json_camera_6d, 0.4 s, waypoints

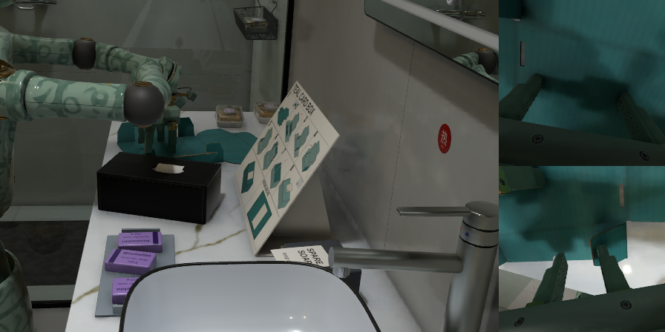R -280 -60 1745, -15 81 56, 44 56 -70, 38. L -241 -66 1888, -5 93 37, 42 35 -84, 95. Base. Camera 658, 5 -93 -37
{"right": {"position": [-0.280, -0.060, 1.745], "rotation": [0.887, -0.144, 0.438, 0.438, 0.562, -0.702], "gripper": 0.038}, "left": {"position": [-0.241, -0.066, 1.888], "rotation": [0.907, -0.117, 0.404, 0.418, 0.354, -0.837], "gripper": 0.095}, "base": [0.000, 0.000, 0.000]}

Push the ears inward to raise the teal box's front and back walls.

{"right": {"position": [-0.269, -0.082, 1.720], "rotation": [0.538, -0.373, 0.756, 0.840, 0.311, -0.445], "gripper": 0.065}, "left": {"position": [-0.243, -0.056, 1.893], "rotation": [0.907, -0.110, 0.407, 0.417, 0.363, -0.833], "gripper": 0.096}, "base": [0.000, 0.000, -0.001]}
